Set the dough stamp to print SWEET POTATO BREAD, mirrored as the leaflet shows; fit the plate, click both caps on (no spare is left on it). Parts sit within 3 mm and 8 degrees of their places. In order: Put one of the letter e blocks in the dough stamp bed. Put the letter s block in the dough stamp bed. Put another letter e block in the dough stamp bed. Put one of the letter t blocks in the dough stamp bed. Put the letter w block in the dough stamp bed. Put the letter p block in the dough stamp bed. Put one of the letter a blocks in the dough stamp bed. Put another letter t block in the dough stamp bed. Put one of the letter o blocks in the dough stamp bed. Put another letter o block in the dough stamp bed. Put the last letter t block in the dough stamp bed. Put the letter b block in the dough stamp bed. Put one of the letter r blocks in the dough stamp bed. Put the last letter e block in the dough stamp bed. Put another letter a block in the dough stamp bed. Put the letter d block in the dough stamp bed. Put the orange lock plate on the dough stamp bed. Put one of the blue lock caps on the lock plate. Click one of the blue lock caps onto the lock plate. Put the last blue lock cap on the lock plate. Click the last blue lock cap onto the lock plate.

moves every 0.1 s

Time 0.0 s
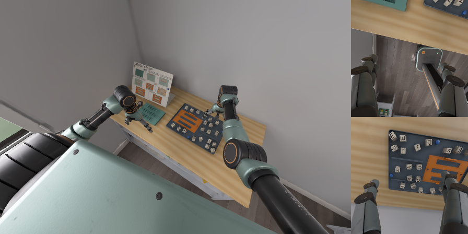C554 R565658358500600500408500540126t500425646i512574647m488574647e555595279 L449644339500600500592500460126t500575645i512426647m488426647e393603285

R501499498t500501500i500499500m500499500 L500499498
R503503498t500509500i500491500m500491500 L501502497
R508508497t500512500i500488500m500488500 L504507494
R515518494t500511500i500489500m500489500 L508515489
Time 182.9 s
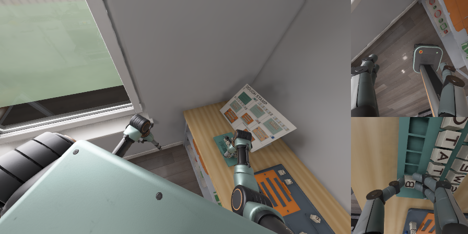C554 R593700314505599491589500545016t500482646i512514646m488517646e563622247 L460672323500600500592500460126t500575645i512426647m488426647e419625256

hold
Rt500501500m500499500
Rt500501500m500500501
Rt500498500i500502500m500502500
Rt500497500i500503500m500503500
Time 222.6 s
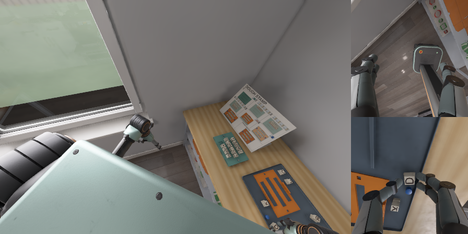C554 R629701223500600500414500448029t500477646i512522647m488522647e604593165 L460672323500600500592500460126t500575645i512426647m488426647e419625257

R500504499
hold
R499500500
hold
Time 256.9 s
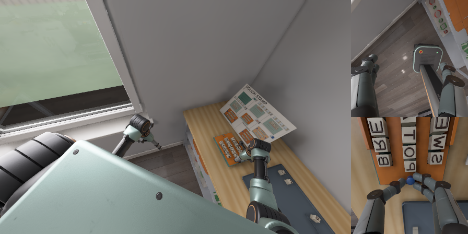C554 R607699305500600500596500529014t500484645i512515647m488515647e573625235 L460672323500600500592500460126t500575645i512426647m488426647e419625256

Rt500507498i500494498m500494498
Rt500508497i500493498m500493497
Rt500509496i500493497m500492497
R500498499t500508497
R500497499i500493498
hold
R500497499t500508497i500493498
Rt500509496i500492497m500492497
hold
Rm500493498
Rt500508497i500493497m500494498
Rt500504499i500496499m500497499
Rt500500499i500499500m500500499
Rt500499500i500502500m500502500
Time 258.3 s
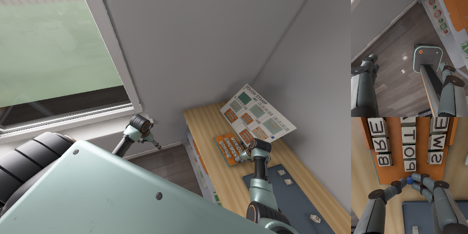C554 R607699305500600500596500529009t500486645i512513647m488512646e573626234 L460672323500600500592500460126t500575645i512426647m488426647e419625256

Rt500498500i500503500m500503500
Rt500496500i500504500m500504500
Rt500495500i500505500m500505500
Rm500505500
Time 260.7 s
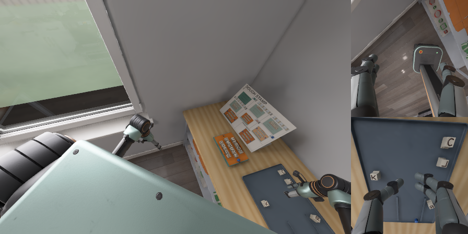C554 R655685257500600500594500535023t500479645i512519647m488519646e610607195 L460672323500600500592500460126t500575645i512426647m488426647e419625256

R529495455500498500500
R526494454
R524493452500498500500
R522493451
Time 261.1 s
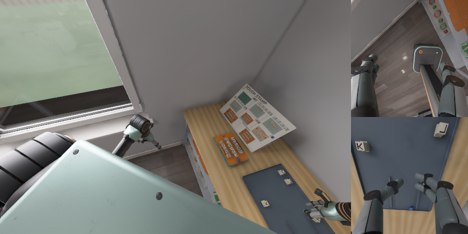C554 R667684238500600500593500538023t500479645i512519647m488519646e617594184 L460672323500600500592500460126t500575645i512426647m488426647e419625256

R520492451500498499500
R519492451
R518491451500498500500
R517491450
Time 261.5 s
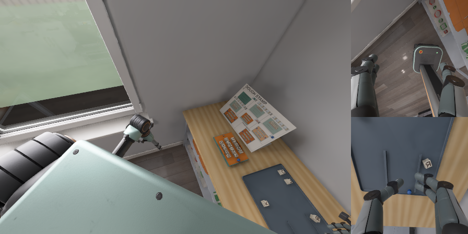C554 R675681218500600500592500540023t500479645i512519647m488519646e622578177 L460672323500600500592500460126t500575645i512426647m488426647e419625257

R517491450500499500500
R516492453500499500500
R513493460500499500500
R511493465500499500500
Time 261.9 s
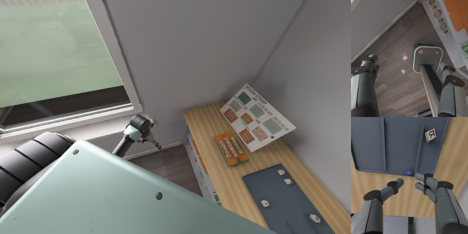C554 R681678200500600500591500542023t500479645i512519647m488519646e625568176 L460672323500600500592500460126t500575645i512426647m488426647e419625257

R509494473
R506496479
R503497485
R501498492
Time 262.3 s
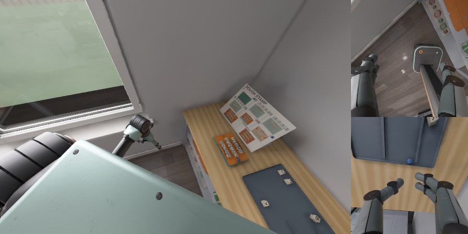C554 R685677189500600500591500542023t500479645i512519647m488519646e625568176 L460672324500600500592500460126t500575645i512426647m488426647e419625257

R500498496
hold
hold
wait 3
R498498500
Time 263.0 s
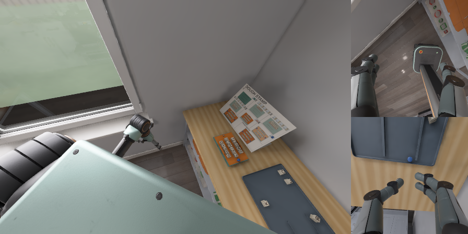C554 R686676188500600500591500542023t500479645i512519647m488519646e625568176 L460672324500600500592500460126t500575645i512426647m488426647e419625257

hold
hold
hold
B501500501
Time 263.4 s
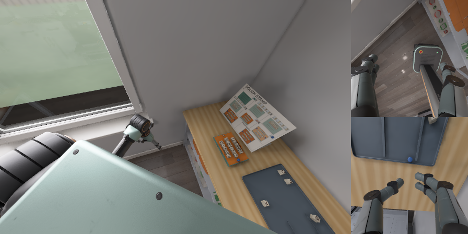C554 R685676188500600500591500542023t500479645i512519647m488519646e625567176 L460672323500600500592500460126t500575645i512426647m488426647e419625257

B506502510
B515506525
B522508535
B520507531
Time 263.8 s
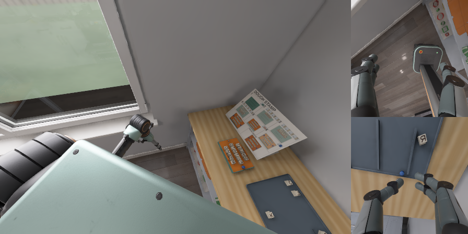C554 R685676189500600501591500542023t500479645i512519647m488519646e624567175 L460672324500600500592500460126t500575645i512426647m488426647e419625258

B510504516
hold
hold
hold
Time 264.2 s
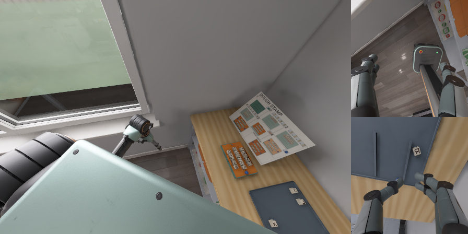C554 R685676188500600500591500542023t500479645i512519647m488519646e625567176 L460672323500600500592500460126t500575645i512426647m488426647e419625256

hold
hold
hold
hold
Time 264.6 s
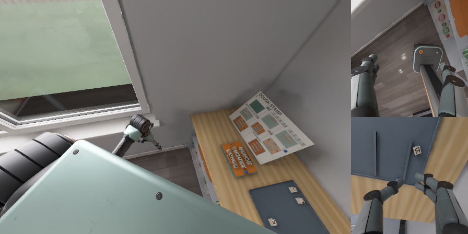C554 R685676188500600500591500542023t500479645i512519647m488519646e625567175 L460672323500600500592500460126t500575645i512426647m488426647e419625256

R498499499
hold
hold
R499501500 L499502500
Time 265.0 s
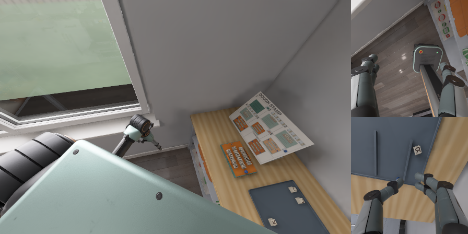C554 R685677188500600500591500542023t500479645i512519647m488519646e625568176 L460672324500600500592500460126t500575645i512426647m488426647e419625257

R499507501e500509500 L499509501e500509500
R499515501e501516500 L498517501e500518500
R499521500e500522500 L498522500e500523500
R500519500e501520501 L499519500e500522501
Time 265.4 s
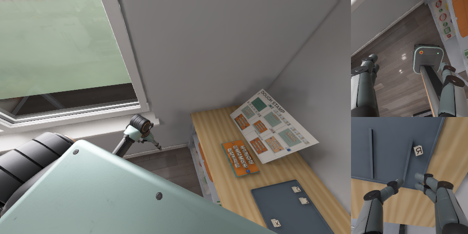C554 R685677188500600500591500542023t500479645i512519647m488519646e624567175 L460672324500600500592500460126t500575645i512426647m488426647e419624256

R499513499e501513501 L499513499e500516500
L499506499
hold
hold
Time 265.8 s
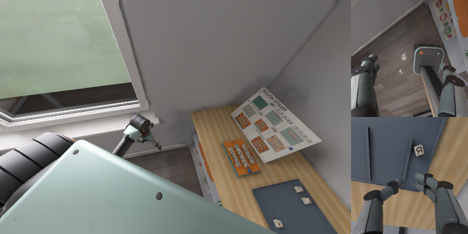C554 R685676188500600500591500542023t500479645i512519647m488519646e625567176 L460672324500600500592500460126t500575645i512426647m488426647e419625257

hold
hold
R504499495
R508499489
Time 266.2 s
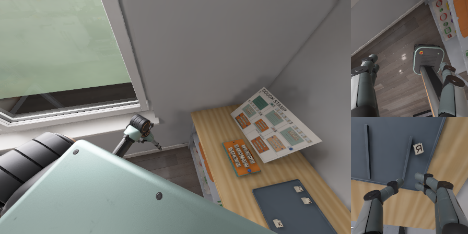C554 R687676187500600500591500542023t500479645i512519647m488519646e624569176 L460672323500600500592500460126t500575645i512426647m488426647e419625257

R512499481
R516498473
R506500473
R491500476
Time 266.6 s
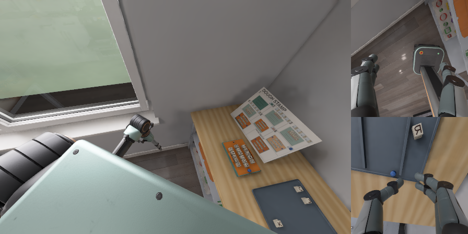C554 R690677177500600501591500542023t500479645i512519647m488519646e622578178 L460672323500600500592500460126t500575645i512426647m488426647e419625257

R482500478
R478502487
R475505494
R477510498
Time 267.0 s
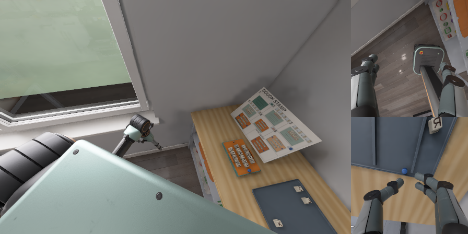C554 R682679172500600500591500542023t500479645i512519647m488519646e623567173 L460672324500600500592500460126t500575645i512426647m488426647e419625257

R484514499
R491514500
R495511499
R497506499
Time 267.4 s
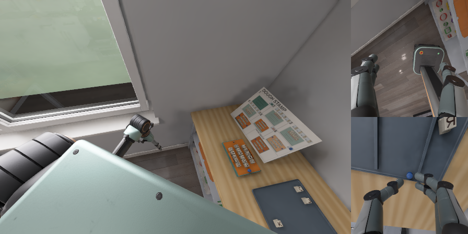C554 R678684172500600500591500542023t500479645i512519647m488519646e621570171 L460672324500600500592500460126t500575645i512426647m488426647e419625257

hold
hold
hold
hold
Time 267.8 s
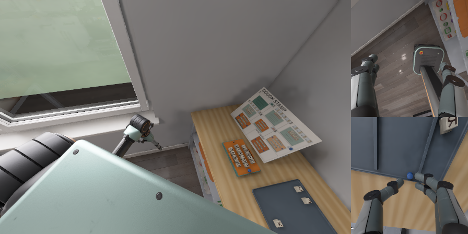C554 R678685172500600500591500542023t500479645i512519647m488519646e620572170 L460672324500600500592500460126t500575645i512426647m488426647e419625257

R499499499500518500500 L499499500
R499500499500536500500
R499501499500545500500
R500501499500545500500
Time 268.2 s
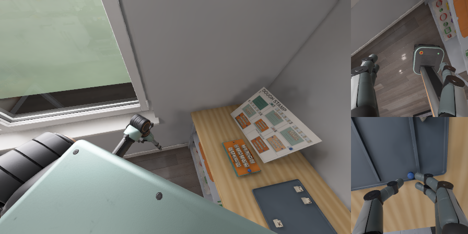C554 R678685172500600500600500502023t500479645i512519647m488519646e620573170 L460672324500600500592500460126t500575645i512426647m488426647e419625257

R500501499500547500500
R500501499500547500500
R499501499500545500500
R499501499500540500500
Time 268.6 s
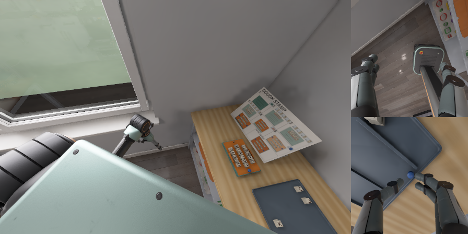C554 R679686171500600500575501434023t500479645i512519647m488519646e619575170 L460672324500600500592500460126t500575645i512426647m488426647e419625257

R499500499500525500500
hold
hold
hold
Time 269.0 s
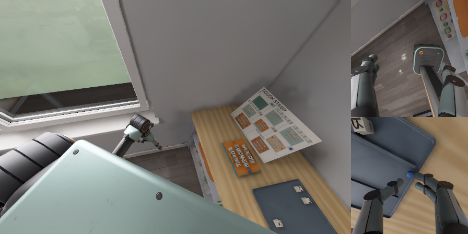C554 R679687171500600500564501423023t500479645i512519647m488519646e619576170 L460672324500600500592500460126t500575645i512426647m488426647e419625257

R500503500499500499500
R500508500
R499512500
R499512500
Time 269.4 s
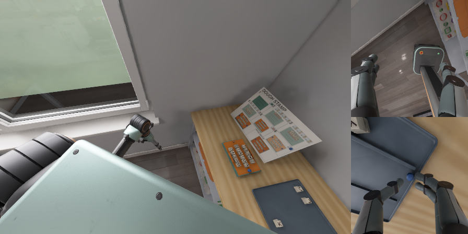C554 R679690171500600500564500423023t500479645i512519647m488519646e617581171 L460672324500600500592500460126t500575645i512426647m488426647e419625257

R498509500
R498505500
R499502500
hold
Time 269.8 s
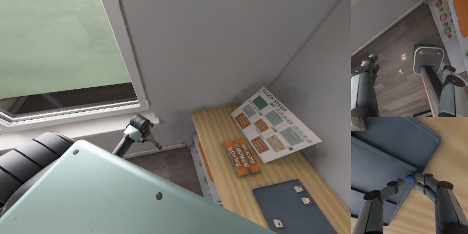C554 R679693171500600500564500423023t500479645i512519647m488519646e616585173 L460672324500600500592500460126t500575645i512426647m488426647e419625257

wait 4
R499498500
R500498500
hold
hold
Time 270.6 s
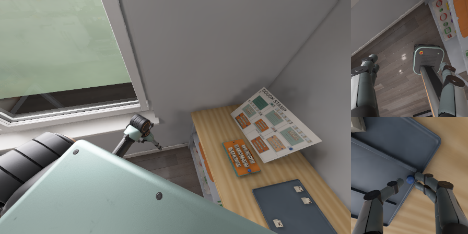C554 R679693171500600500564500423023t500479645i512519647m488519646e616585174 L460672324500600500592500460126t500575645i512426647m488426647e419625257

hold
R495498504
R491498509
R489498511
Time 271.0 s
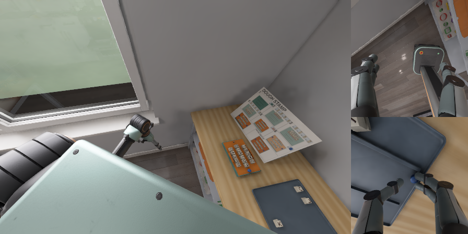C554 R677693174500600500564499423023t500479645i512519647m488519646e616583172 L460672324500600500592500460126t500575645i512426647m488426647e419625257

R489499512
R490499510
R492499508
R497497502
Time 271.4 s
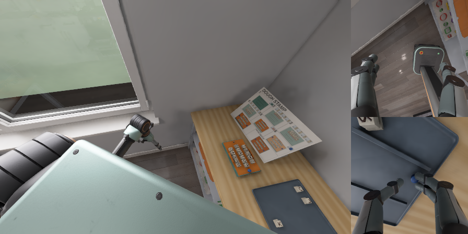C554 R674693177500600500564499423023t500479645i512519647m488519646e617579170 L460672324500600500592500460126t500575645i512426647m488426647e419625257

R502494496
R503490494
R502489497
R500492499
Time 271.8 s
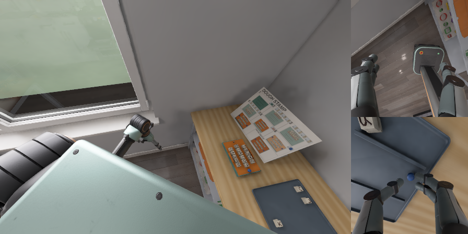C554 R675690176500600500564499423023t500479645i512519647m488519646e618576170 L460672324500600500592500460126t500575645i512426647m488426647e419625257

hold
hold
hold
R499497500500517500500
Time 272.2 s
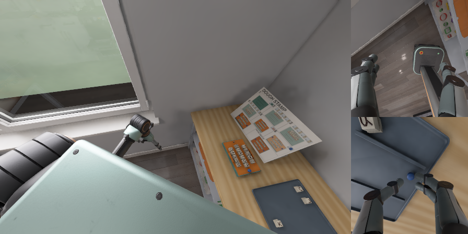C554 R675689176500600500564499423023t500479645i512519647m488519646e618575170 L460672324500600500592500460126t500575645i512426647m488426647e419625257

R499495500500535500500
R499494500500545500500
R499495500500548500500
R500495500500548500500
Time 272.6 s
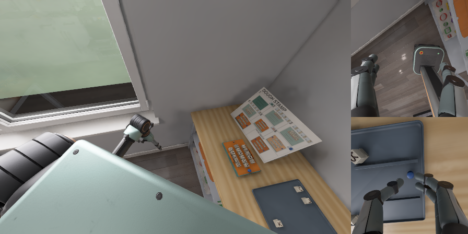C554 R675688176500600500502500400023t500479645i512519647m488519646e620573170 L460672324500600500592500460126t500575645i512426647m488426647e419625257

R500495500500547500500
R501496500500544500500
R501497500500538500500
R500497500500524500500
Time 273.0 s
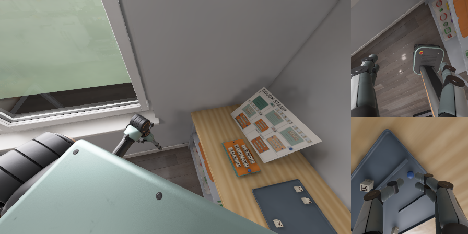C554 R676687176500600500446500416023t500479645i512519647m488519646e620572170 L460672324500600500592500460126t500575645i512426647m488426647e419625257

hold
hold
R499499500500500499500
hold
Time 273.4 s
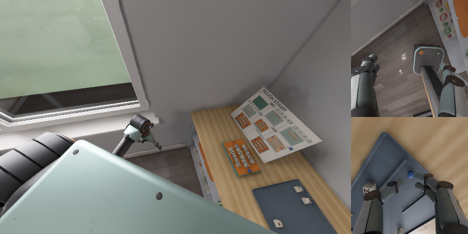C554 R676686176500600500443500418023t500479645i512519647m488519646e620571170 L460672324500600500592500460126t500575645i512426647m488426647e419625257

hold
R499505499
R500511499
R499516500
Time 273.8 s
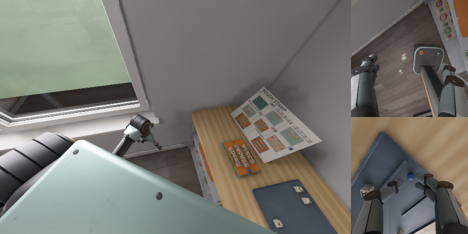C554 R676690176500600500443500418023t500479645i512519647m488519646e619576170 L460672324500600500592500460126t500575645i512426647m488426647e419625257

R499516500
R498512500
R499507500500500500500
hold
